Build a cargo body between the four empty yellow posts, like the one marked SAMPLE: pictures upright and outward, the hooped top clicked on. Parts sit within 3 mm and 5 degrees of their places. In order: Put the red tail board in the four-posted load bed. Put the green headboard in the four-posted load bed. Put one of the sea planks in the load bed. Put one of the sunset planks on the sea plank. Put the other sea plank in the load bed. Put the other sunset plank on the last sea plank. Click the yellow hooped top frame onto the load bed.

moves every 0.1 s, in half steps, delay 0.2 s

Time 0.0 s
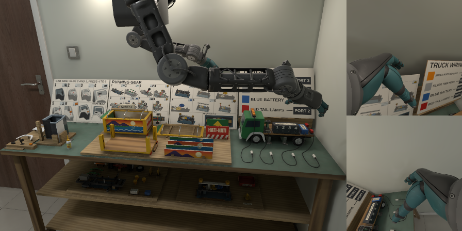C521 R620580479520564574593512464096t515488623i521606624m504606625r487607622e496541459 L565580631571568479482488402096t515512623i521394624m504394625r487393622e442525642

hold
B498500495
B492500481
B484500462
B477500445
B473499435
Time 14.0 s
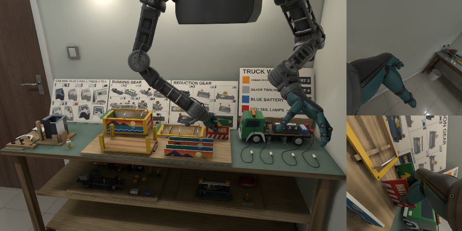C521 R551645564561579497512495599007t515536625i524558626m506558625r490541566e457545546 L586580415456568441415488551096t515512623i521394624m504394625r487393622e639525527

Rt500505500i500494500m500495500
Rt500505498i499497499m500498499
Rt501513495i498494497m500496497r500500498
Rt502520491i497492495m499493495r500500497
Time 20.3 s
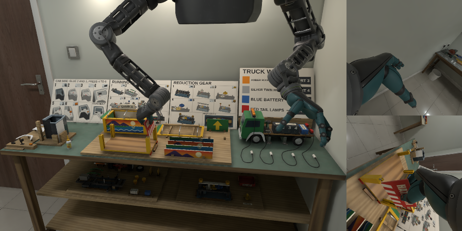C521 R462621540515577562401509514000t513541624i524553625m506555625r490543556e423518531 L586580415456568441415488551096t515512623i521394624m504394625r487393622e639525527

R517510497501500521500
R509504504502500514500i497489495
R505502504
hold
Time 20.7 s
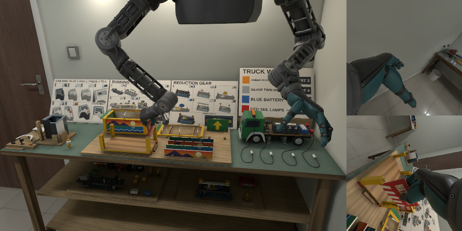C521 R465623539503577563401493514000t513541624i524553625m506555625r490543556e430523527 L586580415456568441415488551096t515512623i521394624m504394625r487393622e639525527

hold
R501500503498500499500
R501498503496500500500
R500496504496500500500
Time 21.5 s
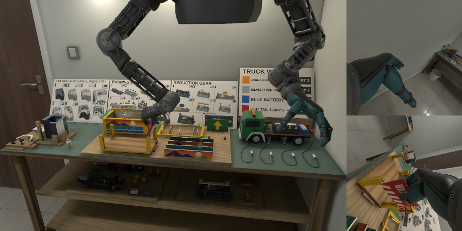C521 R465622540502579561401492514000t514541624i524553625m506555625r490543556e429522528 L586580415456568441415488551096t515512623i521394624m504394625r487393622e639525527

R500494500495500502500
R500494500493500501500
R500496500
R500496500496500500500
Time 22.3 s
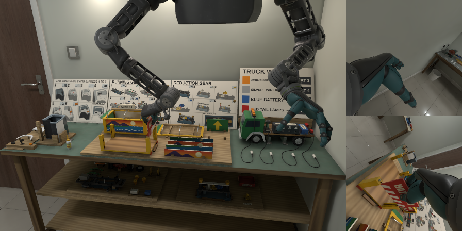C521 R465620540501584555401492514000t515540624i524554625m506554625r490543556e427521529 L586580415456568441415488551096t515512623i521394624m504394625r487393622e639525527

R496496498504500491500
R496496498504500491500
R496496498504500491500
R497496501504500491500
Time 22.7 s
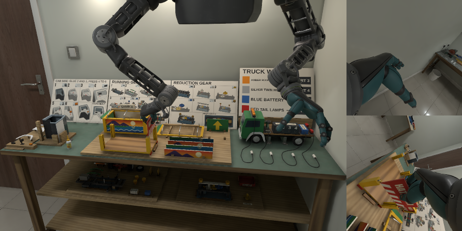C521 R465620540506583556401497514000t516540624i524554625m506554625r490543556e425519530 L586580415456568441415488551096t515512623i521394624m504394625r487393622e639525527

R498498499504500491500
R497498501503500493500
R496496498503500493500
R496496498504500491500
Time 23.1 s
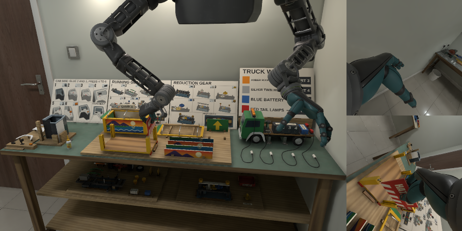C521 R464619540511581558401503514000t516540624i524554625m506554625r490543556e423517530 L586580415456568441415488551096t515512623i521394624m504394625r487393622e639525527

R496498498504500491500
R496498500506502492500
R496496500505502494500
R496496498503500493500
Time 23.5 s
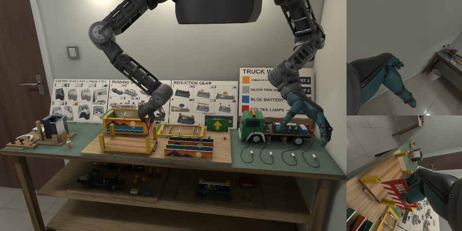C521 R464618540515578560401508514000t516540624i524554625m506554625r490543556e421515531 L586580415456568441415488551096t515512623i521394624m504394625r487393622e639525527

R498498499503500493500
hold
hold
hold
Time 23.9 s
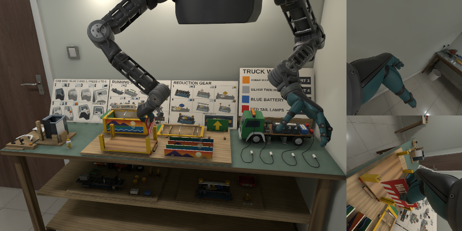C521 R463618540519576563402512515000t516540624i524554625m506554625r490543556e420514532 L586580415456568441415488551096t515512623i521394624m504394625r487393622e639525527

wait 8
R500500500498500499500
R499502502495500497500
R497502501492500498500
R497504501492502498500e492500523
R498504499494500499500e494506528
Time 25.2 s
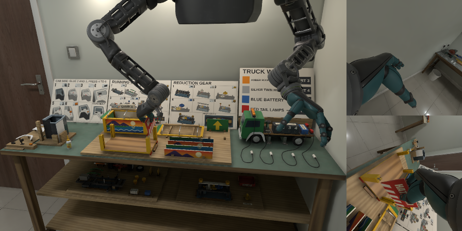C521 R463618540520577561402514515000t516540624i524554625m506554625r490543556e419514533 L586580415456568441415488551096t515512623i521394624m504394625r487393622e639525527

R498502504494500499500e494506526
R499502502e497502516
hold
R500506500
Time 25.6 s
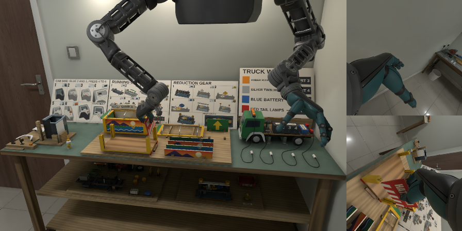C521 R463619540521580557402515515000t516540624i524554625m506554625r490543556e418515538 L586580415456568441415488551096t515512623i521394624m504394625r487393622e639525527

R500508500
R500508500
R500506500500502500500t505519492i497488495
R497504501500504500500
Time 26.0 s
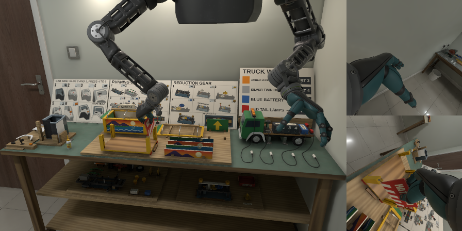C521 R463620540521580557402515515000t516540624i524554625m506554625r490543556e419515538 L586580415456568441415488551096t515512623i521394624m504394625r487393622e639525527

R497502501500506500500
R497500501502506501500
R498500499501506503500
R499502497500502504500
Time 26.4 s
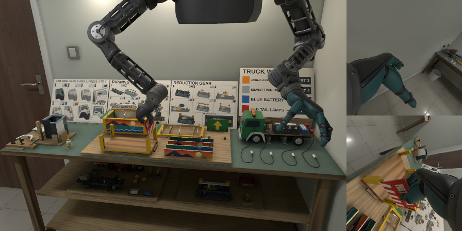C521 R462621540522580556403515518000t515540624i524554625m506554625r490543556e419515538 L586580415456568441415488551096t515512623i521394624m504394625r487393622e639525527

R500502496498498504500
R502504496496496500500
R503504499493496501500
R502504501493498501500
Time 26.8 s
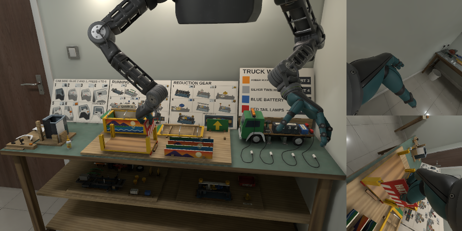C521 R462621539521580556403513518000t515540624i523553625m506554625r490543556e420516538 L586580415456568441415488551096t515512623i521394624m504394625r487393622e639525527

R502502501495498502500
R500500500497498503500
R500502500498496504500
R498502499500496504500
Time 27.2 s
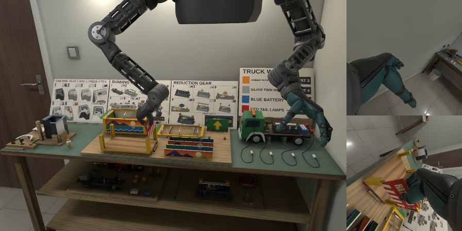C521 R462622539519583553402513516000t515540624i523554625m506554625r490543556e420516538 L586580415456568441415488551096t515512623i521394624m504394625r487393622e639525527

R500502500501496507500
R506502501500498515500
R515504500501500522500
R517504501503502526500
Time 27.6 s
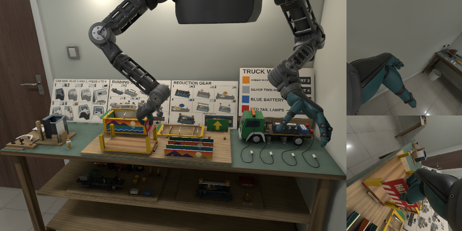C521 R462622539515583553401509513000t515540624i523553625m506554625r490543556e422518536 L586580415456568441415488551096t515512623i521394624m504394625r487393622e639525527

R513504500503502521500
R508502502503500512500
hold
R500500500
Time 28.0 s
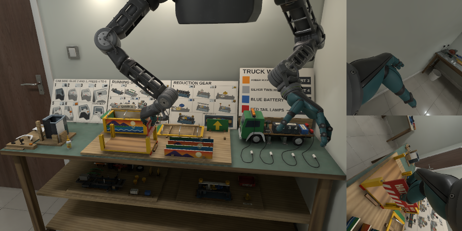C521 R465623539502584554401493514000t515540624i523554625m506554625r490543556e428523532 L586580415456568441415488551096t515512623i521394624m504394625r487393622e639525527

hold
hold
R500504500
R499510502497500501500
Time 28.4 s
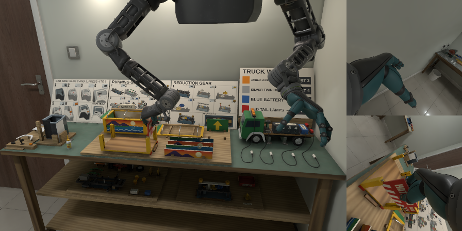C521 R465623539501584555401492514000t515540624i523554625m506554625r490543556e428523532 L586580415456568441415488551096t515512623i521394624m504394625r487393622e639525527

R501524503
R501538503
R502552501
R500558500
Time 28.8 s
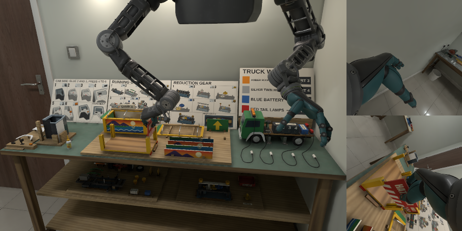C521 R465626540501584554401492514000t515540624i523554625m506554625r490543556e430525532 L586580415456568441415488551096t515512623i521394624m504394625r487393622e639525527

R500556500
R500548500500500500500t504515495i498492497m499493497
R500530500t501505499i499497499m500498499
R500512500t500499500i500501500m500501500
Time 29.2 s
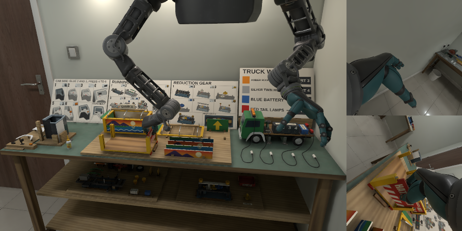C521 R465637540501584554401492514000t515540624i523554625m506554625r490543556e437531532 L586580415456568441415488551096t515512623i521394624m504394625r487393622e639525527

Rt500497500i500503500m500503500
Rt501495500i500505500m500505500
Rt501490500i500510500m500510500r500498504
Rt500492500i500508500m500507500r500499505
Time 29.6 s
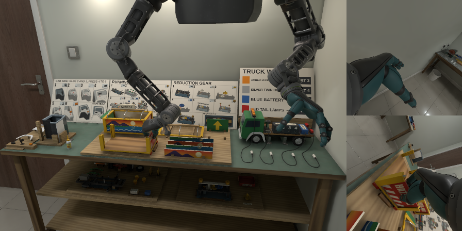C521 R465640540501584554401492514004t515537625i523556626m506556625r490543556e438531531 L586580415456568441415488551096t515512623i521394624m504394625r487393622e639525527

Rt500495500r500499505
Rr500499505
Rr500499505
Rr500499504
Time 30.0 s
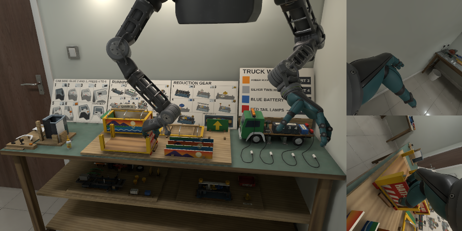C521 R465640540501584554401492514020t515529625i523564625m506564625r490542561e438531532 L586580415456568441415488551096t515512623i521394624m504394625r487393622e639525527

hold
hold
R500476500
R504452502500502500500
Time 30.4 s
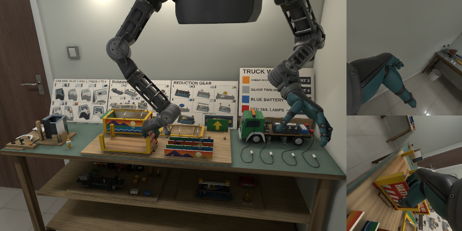C521 R465640540501584554401492514021t515529625i523565625m506564625r490541566e438531532 L586580415456568441415488551096t515512623i521394624m504394625r487393622e639525527

R520430509500512500500
R542428519503524499500
R568448534504536500500
R586476542504546500500
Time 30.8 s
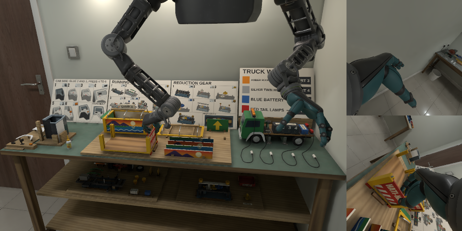C521 R469628541505584554403492522021t515529625i523565625m506564625r490541566e432527533 L586580415456567441415488551096t515512623i521394624m504394625r487393622e639525527

R598494550504552500500
R598498550503554497500
R597500552503554497500
R596498554503552497500
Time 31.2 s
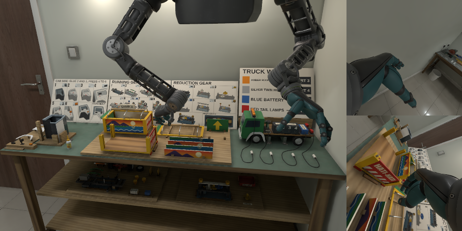C521 R488625550524583551415492553021t515529625i523565625m506564625r490541566e434532539 L586580415456568441415488551096t515512623i521394624m504394625r487393622e639525527

R596498555503550499500
R593496556501550498500
R592496558502548496500
R594494559502548496500
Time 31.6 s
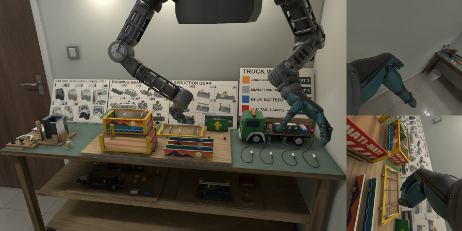C521 R508625561541582540439492579021t515529625i523565625m506564625r490541566e438536549 L586580415456568441415488551096t515512623i521394624m504394625r487393622e639525527

R594494559502548496500
R593492561502548496500
R592492563502548496500
R592492563499548497500
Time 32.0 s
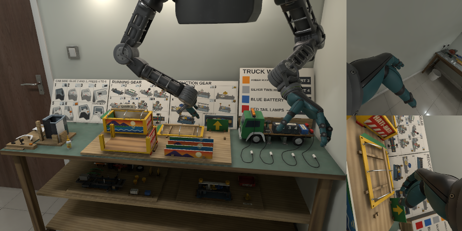C521 R528624572554580525468492594021t515529625i523565625m506564625r490541566e441539560 L586580415456568441415488551096t515512623i521394624m504394625r487393622e639525527

R591492564499546497500
R586492562499544497500
R570494548499536497500
R550496534501526498500
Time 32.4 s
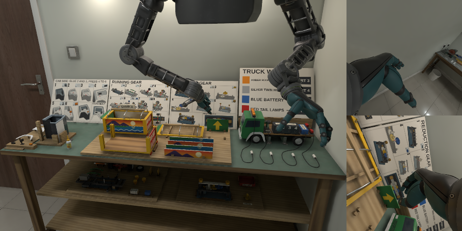C521 R547622584560580506500492600021t515529625i523565625m506564625r490541566e446540573 L586580415456568441415488551096t515512623i521394624m504394625r487393622e639525527

R526498516501514498500
hold
R500500500
hold
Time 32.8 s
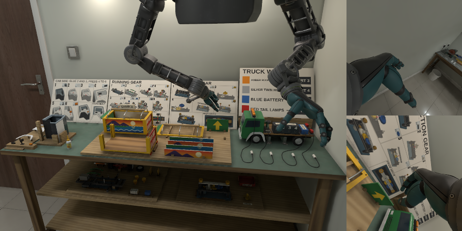C521 R554622588561579499512492599021t515529625i523565625m506564625r490541566e449539578 L586580415456568441415488551096t515512623i521394624m504394625r487393622e639525527

hold
R500504500 L500504500
R500518500e499518502 L500518500e500518500
R500534500e499536502 L500534500e500536500
R500546500e499548502 L500546500e500548500
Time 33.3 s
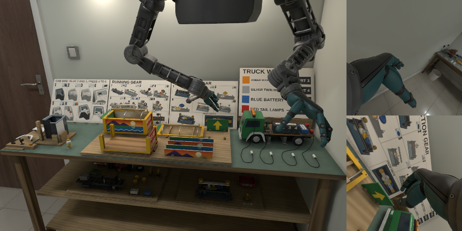C521 R554623588562579499512492599021t515529625i523565625m506564625r490541566e449540578 L586581415456567441415488551096t515512623i521394624m504394625r487393622e639526527

R500546500e500546500 L500546500e500546500
R500538500e498540499 L500538500e502540501
R500522500e497526501 L500522500e502524501
hold
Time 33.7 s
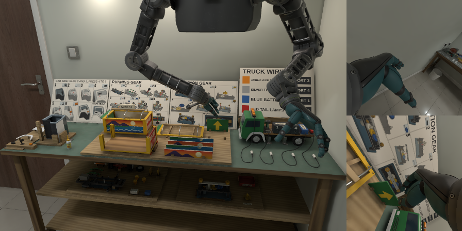C521 R554632588562579499512492599021t515529625i523565625m506564625r490541566e449550579 L586591415456568441415488551096t515512623i521394624m504394625r487393622e639535527

hold
R506518505497500501500
R511538510496500500500
R511548510496500500500
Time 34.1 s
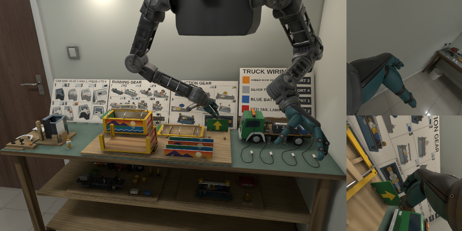C521 R554634588561579499512492599021t515529625i523565625m506564625r490541566e449551579 L586591415456568441415488551096t515512623i521394624m504394625r487393622e639536527

R505548504
R500546500
R500540500
R500524500
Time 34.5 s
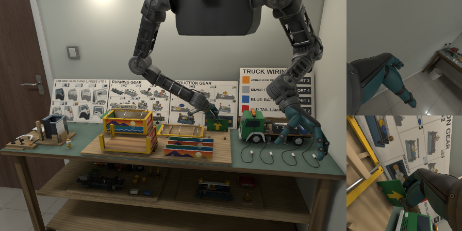C521 R556644590561579497512494599021t515529625i523565625m506564625r490541566e454553578 L586591415456568441415488551096t515512623i521394624m504394625r487393622e639536527

hold
hold
Rt500506500i500495500m500495500
hold
Rt500506500i500494500m500495500
